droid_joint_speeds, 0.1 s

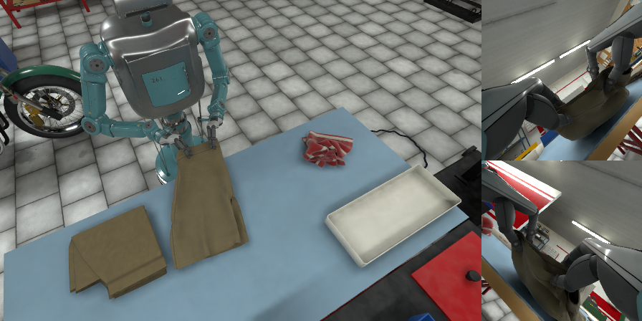R joints 9 28 -45 117 -68 -30 86, 479 -58 81, 78 31 -54, 50 19 84, 1, tips 15 34 125, 21 50 126, 4 50 125. L joints 1 15 -28 115 -29 -7 38, 488 48 82, 75 -39 -53, -48 24 -85, 0, tips 15 -35 125, 21 -50 126, 5 -50 126. Torso joints 272. Base. Camera 1188 -180 956, -53 27 -81, 49 87 -2

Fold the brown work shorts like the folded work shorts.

[0.67, 0.37, -0.28, 0.70, 1.90, -0.96, -1.21, 1.00, 0.000, 0.000, 0.000, 0.000, 0.000, 0.000, 0.000, 0.000, 0.000, 0.69, 0.50, -0.56, 0.66, 0.74, -1.54, -0.13, 1.00, 0.000, 0.000, 0.000, 0.000, 0.000, 0.000, 0.000, 0.000, 0.000, 0.001, 0.000, 0.000, 0.00]
